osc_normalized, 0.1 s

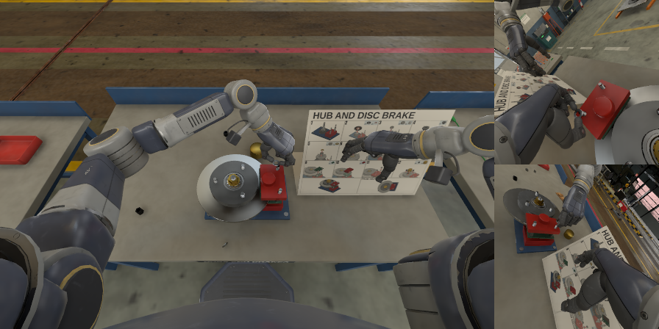R 380 -309 210, 0 0 -100, 70 71 0, 82, tips 15 -2 125, 24 95 126, 6 95 126, -10 40 66, -22 39 59. L 432 -92 149, -2 -5 -100, 41 91 -6, 7, tips 18 -31 107, 18 -62 108, 7 -44 67, -10 -41 60, -22 -41 54. Base. Head 0 57. Camera 103 -2 654, 54 0 -84, 0 -100 0

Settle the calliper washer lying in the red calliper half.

[0.000, 0.000, 0.000, 0.000, 0.000, 0.000, -0.71, 0.000, 0.000, 0.000, 0.000, 0.000, 0.000, 0.000, 0.000, 0.000, 0.000, 0.000, 0.000, 0.000, 0.000, 0.000, -0.007, -0.013, -0.004, 0.001, -0.005, -0.083, 0.94, 0.000, 0.000, 0.000, 0.000, 0.000, 0.000, 0.000, 0.000, 0.000, 0.000, 0.000, -0.007, 0.000, 0.000, 0.000, 0.000, 0.000, 0.000, 0.000, 0.000]
